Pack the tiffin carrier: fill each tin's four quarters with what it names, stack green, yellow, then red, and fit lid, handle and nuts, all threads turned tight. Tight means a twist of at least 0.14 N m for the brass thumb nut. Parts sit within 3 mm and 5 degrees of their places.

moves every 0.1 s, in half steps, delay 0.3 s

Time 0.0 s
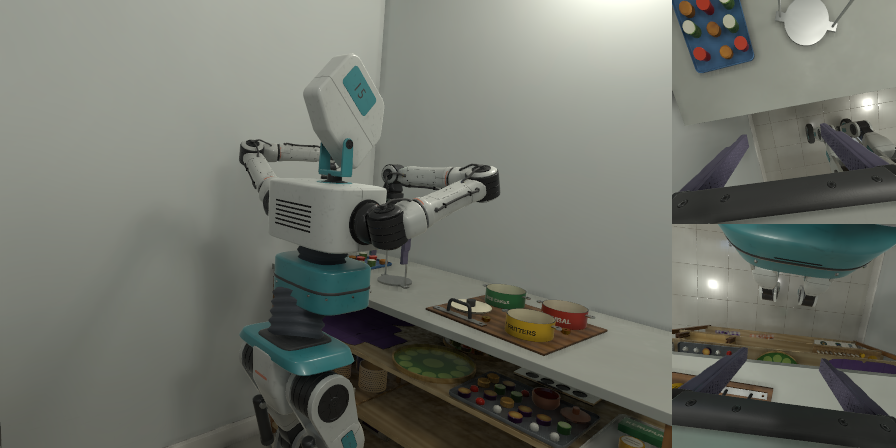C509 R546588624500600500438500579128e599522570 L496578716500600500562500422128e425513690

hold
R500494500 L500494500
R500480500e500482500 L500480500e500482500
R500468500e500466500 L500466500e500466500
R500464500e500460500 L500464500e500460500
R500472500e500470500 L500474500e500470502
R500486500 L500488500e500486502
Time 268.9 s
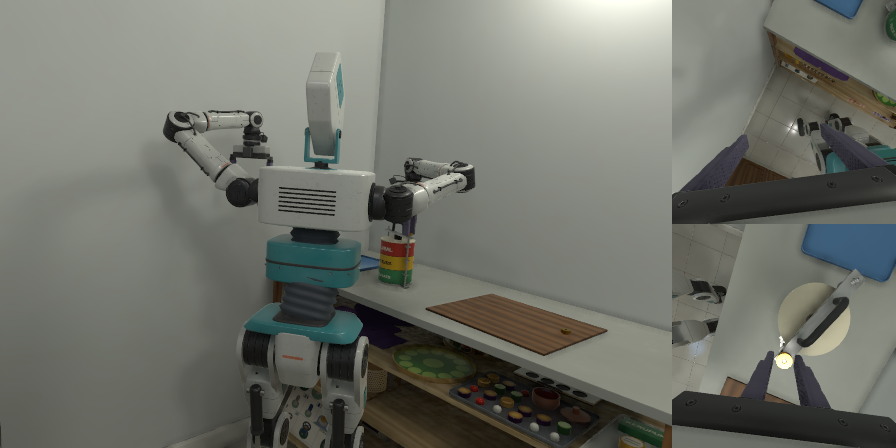C509 R577583717500600500551500586036e605522648 L423549702500600500597500476128e372494648

R500500500500388500500
R500500500500388500500
R500502500500390500500
R500500500500396500464
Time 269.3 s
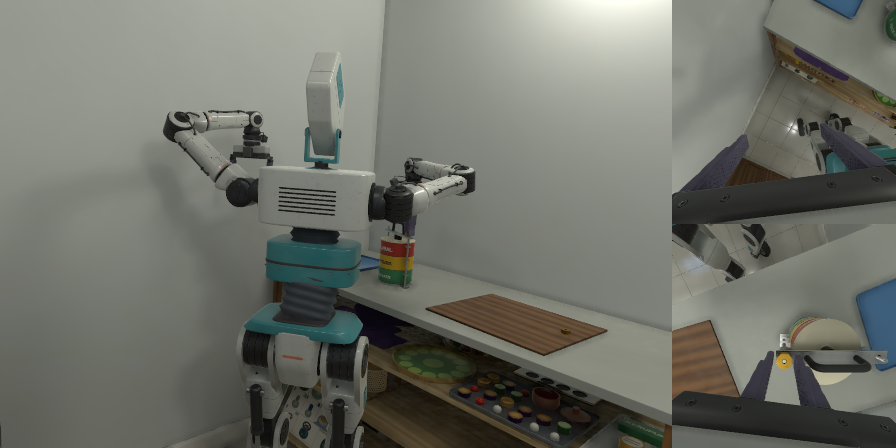C509 R577583717500600500469500595036e606524648 L423549703500600500597500476128e372494648

R500500500500436500500
R500500500500478500500
hold
hold
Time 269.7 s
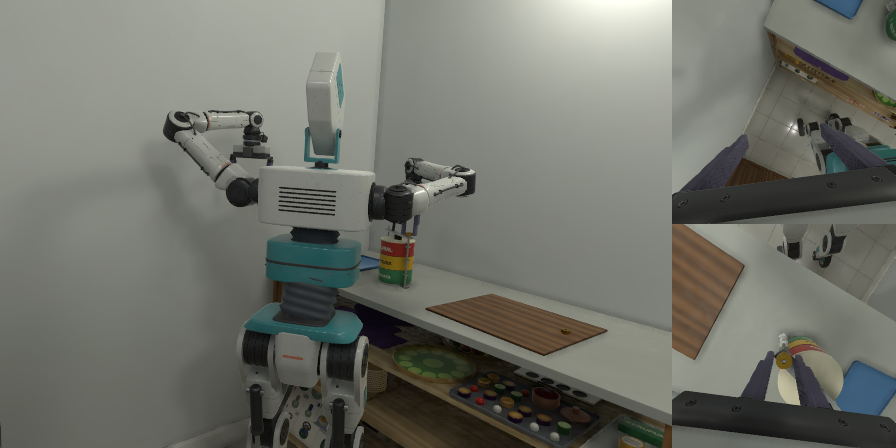C509 R577583717500600500409500541036e606526648 L423549703500600500597500476128e372494648

hold
R500500500500508500500
R500500500500548500500
R500500500498590500500e496488501
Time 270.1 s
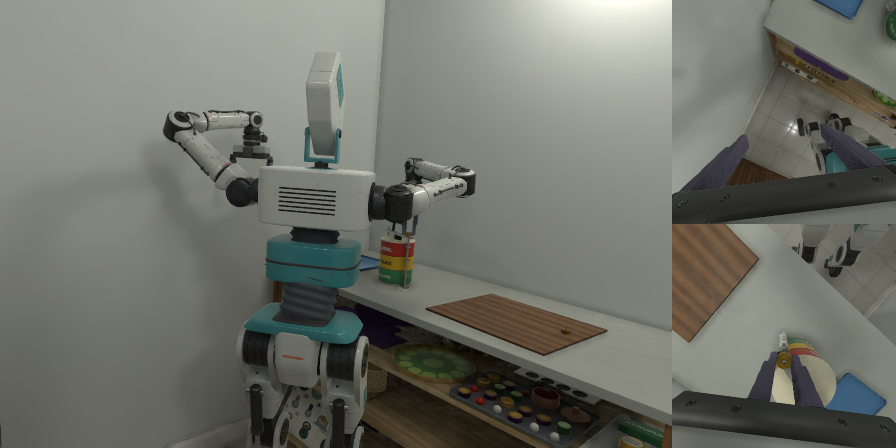C509 R577583717500600500405500532025e606526648 L423549702500600500597500476128e372494648

R500500500498608500500
R500500500500612500500
R500500500500612500500
R500500500500612500500
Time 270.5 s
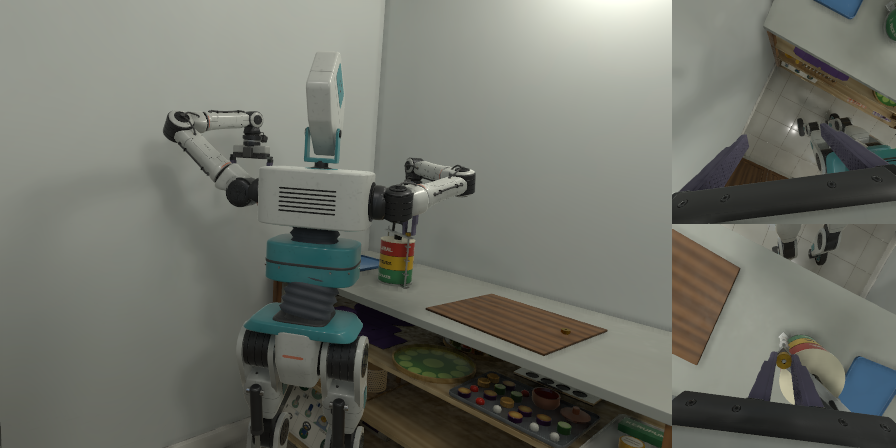C509 R577583717500600500422500563025e606525648 L423549702500600500597500476128e372494648

R500500498500612500500e499488498
R500500498500612500500
R500500498498612500500
R500500498500610500500
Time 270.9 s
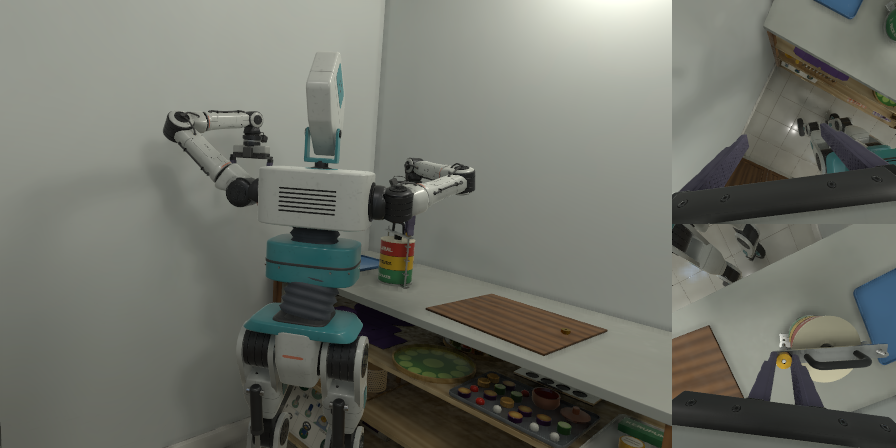C509 R577583718500600500497500600025e606524648 L423549702500600500597500476128e372494648

R500500498500610500500
R500500498500612500500e498490500
R500502498500612500500
R500502498500612500500
